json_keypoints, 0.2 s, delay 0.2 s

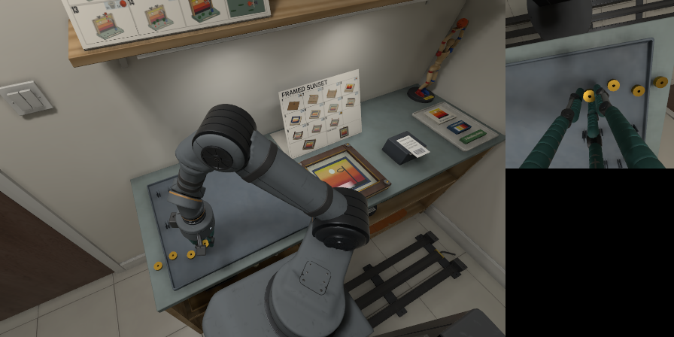R 368 141 43, 0 0 -100, -55 84 0, 25. Base. Head -26 50. Camera 10 136 823, 57 -28 -77, -43 -90 0
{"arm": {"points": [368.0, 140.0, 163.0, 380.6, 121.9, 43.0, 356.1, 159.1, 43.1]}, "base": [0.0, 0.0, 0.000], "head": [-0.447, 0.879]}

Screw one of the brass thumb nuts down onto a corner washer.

{"arm": {"points": [361.9, 67.7, 204.8, 373.3, 53.5, 84.8, 351.8, 82.4, 84.8]}, "head": [-0.445, 0.879]}
